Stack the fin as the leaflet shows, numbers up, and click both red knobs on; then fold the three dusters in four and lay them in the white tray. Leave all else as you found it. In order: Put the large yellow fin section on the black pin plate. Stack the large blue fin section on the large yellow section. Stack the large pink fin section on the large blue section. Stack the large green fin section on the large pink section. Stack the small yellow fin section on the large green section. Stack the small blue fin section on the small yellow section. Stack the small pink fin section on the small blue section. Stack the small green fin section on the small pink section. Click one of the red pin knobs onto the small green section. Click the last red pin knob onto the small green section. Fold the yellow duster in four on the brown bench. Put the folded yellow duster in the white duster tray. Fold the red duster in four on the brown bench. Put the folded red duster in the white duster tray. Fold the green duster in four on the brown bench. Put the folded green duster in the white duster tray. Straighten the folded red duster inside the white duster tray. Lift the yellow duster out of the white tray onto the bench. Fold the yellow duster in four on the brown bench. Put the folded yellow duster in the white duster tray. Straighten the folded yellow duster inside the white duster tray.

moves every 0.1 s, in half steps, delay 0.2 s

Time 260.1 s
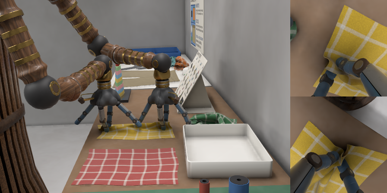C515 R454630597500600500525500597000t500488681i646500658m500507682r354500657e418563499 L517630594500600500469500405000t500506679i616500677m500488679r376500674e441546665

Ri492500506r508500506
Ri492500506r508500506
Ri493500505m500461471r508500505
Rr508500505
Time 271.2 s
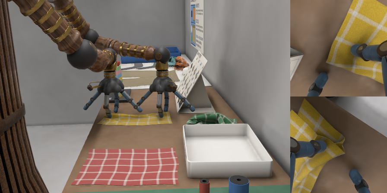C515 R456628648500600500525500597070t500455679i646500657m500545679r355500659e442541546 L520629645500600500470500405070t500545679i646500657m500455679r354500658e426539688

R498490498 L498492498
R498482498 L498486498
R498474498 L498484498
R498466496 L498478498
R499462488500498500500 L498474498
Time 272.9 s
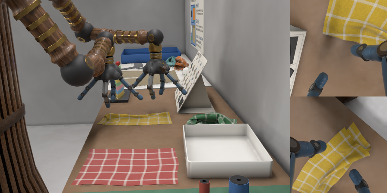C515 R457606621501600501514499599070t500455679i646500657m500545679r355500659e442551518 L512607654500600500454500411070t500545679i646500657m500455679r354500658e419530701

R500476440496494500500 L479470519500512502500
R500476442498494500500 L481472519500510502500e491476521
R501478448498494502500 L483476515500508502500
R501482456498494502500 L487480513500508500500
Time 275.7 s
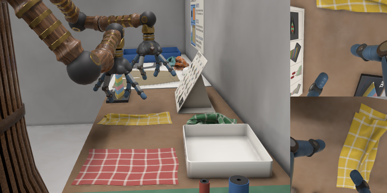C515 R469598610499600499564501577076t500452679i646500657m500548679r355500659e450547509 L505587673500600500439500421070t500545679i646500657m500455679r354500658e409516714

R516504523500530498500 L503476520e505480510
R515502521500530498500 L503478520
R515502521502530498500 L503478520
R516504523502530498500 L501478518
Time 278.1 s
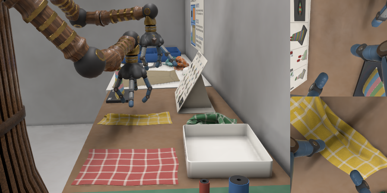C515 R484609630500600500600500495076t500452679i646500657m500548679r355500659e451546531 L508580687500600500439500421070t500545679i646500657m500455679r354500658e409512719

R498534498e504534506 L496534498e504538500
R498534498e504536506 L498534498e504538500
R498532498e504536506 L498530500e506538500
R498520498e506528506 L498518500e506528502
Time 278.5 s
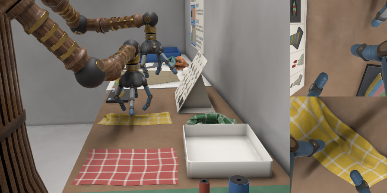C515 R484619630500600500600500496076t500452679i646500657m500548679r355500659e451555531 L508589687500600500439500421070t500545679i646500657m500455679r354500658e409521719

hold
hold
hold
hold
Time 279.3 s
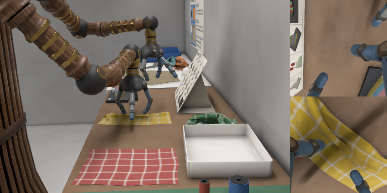C515 R484622630500600500600500496076t500452679i646500657m500548679r355500659e451561531 L508593687500600500439500421070t500545679i646500657m500455679r354500658e409527719

R498508498
R498510496
R498514496
R498518496
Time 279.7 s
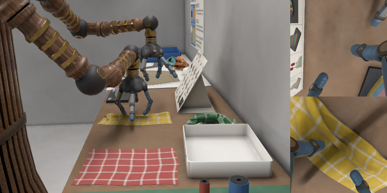C515 R484624630500600500600500496076t500452679i646500657m500548679r355500659e451562531 L508593687500600500439500421070t500545679i646500657m500455679r354500658e409527719

R498518496498500500500
R498516498
R498512500
R496508498
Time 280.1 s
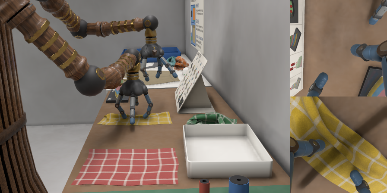C515 R484628630499600499600500496076t500452679i646500657m500548679r355500659e450562531 L508593687500600500439500421070t500545679i646500657m500455679r354500658e409527719

R496504498
R498502498
hold
hold
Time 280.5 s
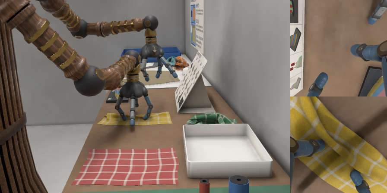C515 R484630630500600499600500496076t500452679i646500657m500548679r355500659e450563531 L508593687500600500439500421070t500545679i646500657m500455679r354500658e409527719

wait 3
R498500498
R498502498
Rm500500501
Rt500503500m500498501
Rt500505500m500496501
Rt500505500m500495500
Rt500505500m500495500
Rt500505500m500495500
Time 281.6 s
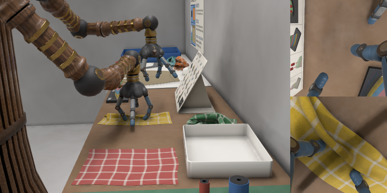C515 R484630630500600499600500496072t500455679i646500657m500546679r355500659e450563531 L508593687500600500439500421070t500545679i646500657m500455679r354500658e409527719

Rt500505500m500495500
Rt500505500m500495500
Rt500505500m500495500
Rt500505500m500496500
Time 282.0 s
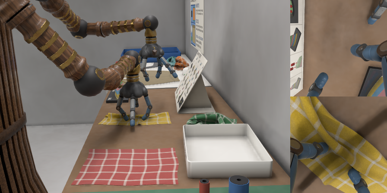C515 R484630630500600499600500496060t500461679i646500657m500541679r355500659e450563531 L508593687500600500439500421070t500545679i646500657m500455679r354500658e409527719

Rt500505500m500496500
Rt500505500m500496500
Rt500505500m500496501
Rt500505500m500496501
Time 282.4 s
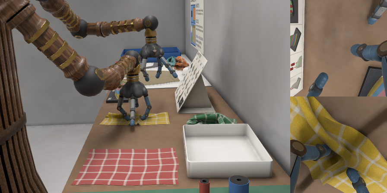C515 R484630630500600499600500496050t500467679i646500657m500536678r355500659e450563531 L508593687500600500439500421070t500545679i646500657m500455679r354500658e409527719

Rt500505500m500496500
Rt500505500m500495500
Rt500505500m500495500
Rt500505500m500496500
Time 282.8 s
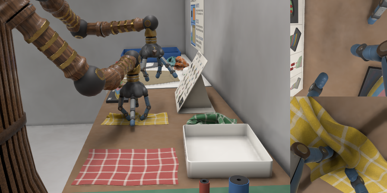C515 R484630630500600499600500496039t500473679i646500657m500531679r355500659e450563531 L508593687500600500439500421070t500545679i646500657m500455679r354500658e409527719

Rt500505500m500496500
Rt500505500m500496500
Rt500505500m500496500
Rt500505500m500496500
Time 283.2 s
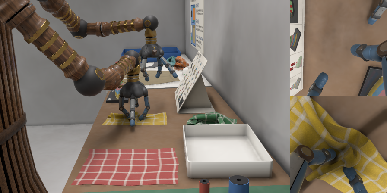C515 R484630630500600499600500496027t500479679i646500657m500526678r355500659e450563531 L508593687500600500439500421070t500545679i646500657m500455679r354500658e409527719

Rt500505500m500496501
Rt500505500m500496501
Rt500505500m500496500
Rt500505500m500495500
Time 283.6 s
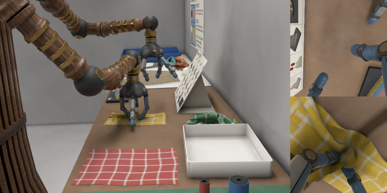C515 R484630630500600499600500496016t500486679i646500657m500521678r355500659e450563531 L508593687500600500439500421070t500545679i646500657m500455679r354500658e409527719

Rt500506500m500495500
Rt500506500m500495500
Rt500507500m500494499
Rt500502499m500494499
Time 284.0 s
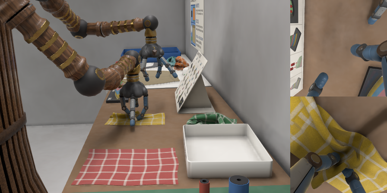C515 R484630630500600500600500496006t500491680i646500657m500517679r355500659e450563531 L508593687500600500439500421070t500545679i646500657m500455679r354500658e409527719

Rt500507496i499500501m501492496r499500499
Rt500517491i495500505m501478487r502500502
Rt500527484i493500506m500468477r506500505
Rt500529482i492500507m500464474r509500507
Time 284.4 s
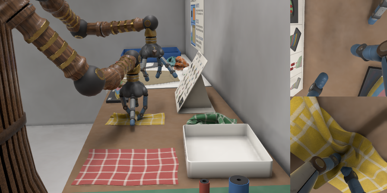C515 R484630630500600500600500496001t500493680i646500657m500514680r356500659e450563531 L508593687500600500439500421070t500545679i646500657m500455679r354500658e409527719

Ri490500507r509500507
Ri493500505r506500504
Ri494500504r503500502
Ri492500505
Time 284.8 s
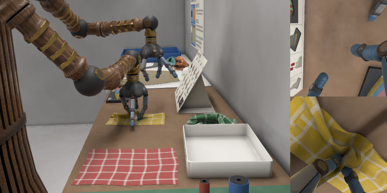C515 R484630630500600500600500496000t500496681i636500666m499515680r367500668e450563531 L508593687500600500439500421070t500545679i646500657m500455679r354500658e409527719

hold
Ri494500504r498500498
Ri495500503
hold
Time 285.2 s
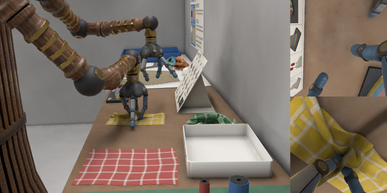C515 R484630630500600499600500496000t500496681i627500672m499515680r373500672e450563531 L508593687500600500439500421070t500545679i646500657m500455679r354500658e409527719

Ri499500500
Ri499500500
Ri499500500
Ri497500501r494500496
Ri496500502
Ri496500502
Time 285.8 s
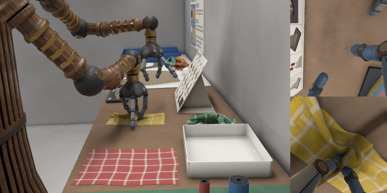C515 R484630630500600499600500496000t500496681i621500675m499515680r377500675e450563531 L508593687500600500439500421070t500545679i646500657m500455679r354500658e409527719

Ri496500501
hold
Ri499500500
R498502498
R498498498
R498490496
R498482496
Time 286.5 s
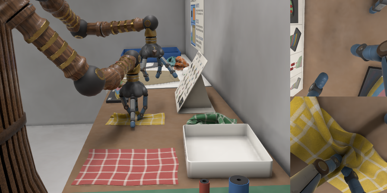C515 R484630630500600499600500496000t500496681i616500677m499515680r376500674e450563531 L508593687500600500439500421070t500545679i646500657m500455679r354500658e409527719

R498474498
R498466498
R498460498
R498454498
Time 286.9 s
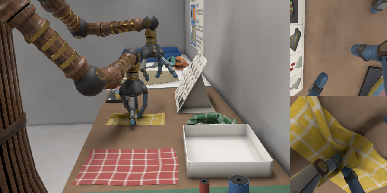C515 R484626629500600500600500496000t500496681i616500677m499515680r376500674e450562531 L508593687500600500439500421070t500545679i646500657m500455679r354500658e409527719

R500448496e518484503
R498444496500500500500e520484503
R498444496e518484505
R498444496500500500500
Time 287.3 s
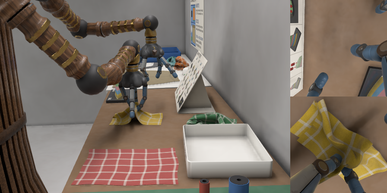C515 R484616629500600500600500496000t500496681i616500677m499515680r376500674e452561531 L508593687500600500439500421070t500545679i646500657m500455679r354500658e409527719

R500444494
R503450488
R505454482
R508460474
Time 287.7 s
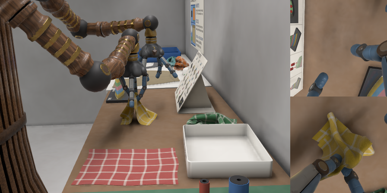C515 R484604629500600500600500496000t500496681i616500677m499515680r376500674e455558531 L508593687500600500439500421070t500545679i646500657m500455679r354500658e409527719

R512466467
R515472463e524486474
R517478457e539476461
R521480451e543472451
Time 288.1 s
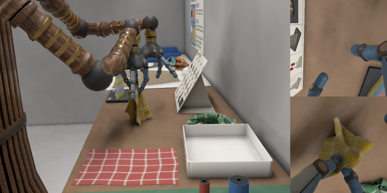C515 R486595623500600500600500496000t500496681i616500677m499515680r376500674e457558528 L508593687500600500439500421070t500545679i646500657m500455679r354500658e409527719

R522482447e546468447
R524482447e546464445
R521482449e544460445
R521480449e544456445
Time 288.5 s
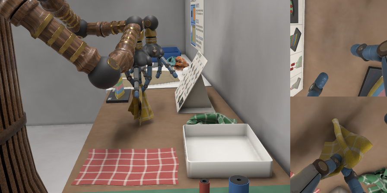C515 R491591613501600500600499496000t500496681i616500677m499515680r376500674e466553517 L508593687500600500439500421070t500545679i646500657m500455679r354500658e409527719

R522480447e542452443
R522482447e540448443
R522482447e540444443
R521482449e538440444
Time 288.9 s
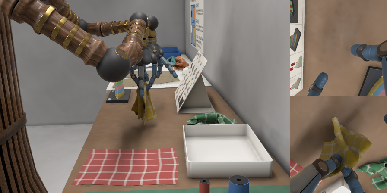C515 R496587602501600500600499496000t500496681i616500677m499515680r376500674e475544503 L508593687500600500439500421070t500545679i646500657m500455679r354500658e409527719

R523482449e534436444
R523484449e526446448
R523486449e519450449
R524488447e513458453
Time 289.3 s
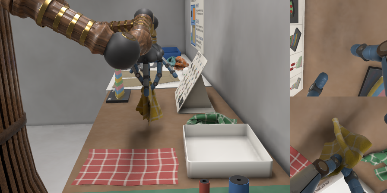C515 R501583591501600500600499496000t500496681i616500677m499515680r376500674e482531489 L508593687500600500439500421070t500545679i646500657m500455679r354500658e409527719

R526488448e503476458
R525492450e497490462
R525494450e494494464
R525496450e492496465
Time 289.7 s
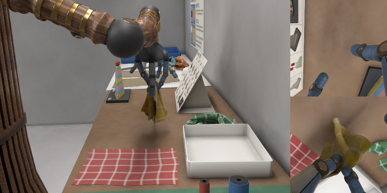C515 R507581580500600500600500495000t500496681i616500677m499515680r376500674e485523478 L508593687500600500439500421070t500545679i646500657m500455679r354500658e409527719

R527496450e492494465
R527496450e492494467
R525496450e492494467
R525496450e494492472
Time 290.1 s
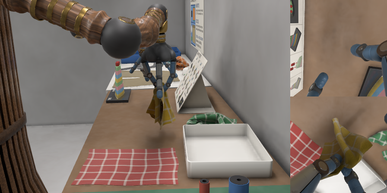C515 R514580569500600500600500495000t500496681i616500677m499515680r376500674e483522469 L508593687500600500439500421070t500545679i646500657m500455679r354500658e409526719

R523498453e492494469
R521498457
R519496463
R516496469
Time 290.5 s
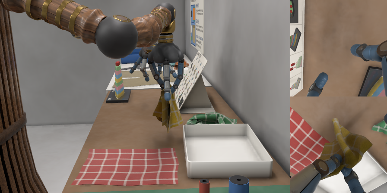C515 R520580558500600500600500496000t500496681i616500677m499515680r376500674e481520461 L508593687500600500439500421070t500545679i646500657m500455679r354500658e409527719

R512498475
R507498480
R505498486
R503498492
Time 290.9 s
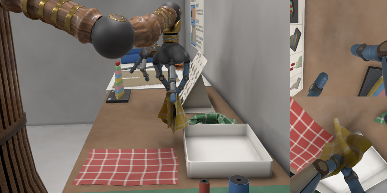C515 R524580551500600500600500496000t500496681i616500677m499515680r376500674e479520457 L508593687500600500439500421070t500545679i646500657m500455679r354500658e409527719

hold
hold
hold
hold
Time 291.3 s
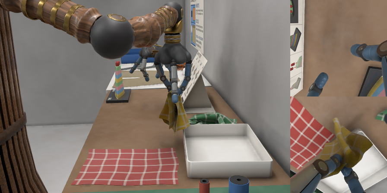C515 R525580550500600500600500495000t500496681i616500677m499515680r376500674e479520456 L508593687500600500439500421070t500545679i646500657m500455679r354500658e409527719

hold
hold
hold
hold
hold
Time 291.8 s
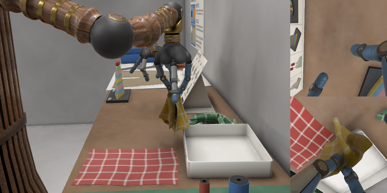C515 R525580550500600500600500495000t500496681i616500677m499515680r376500674e479520456 L508593687500600500439500421070t500545679i646500657m500455679r354500658e409527719

R500498496
R502500496
R506500494
R512502495
R518502495
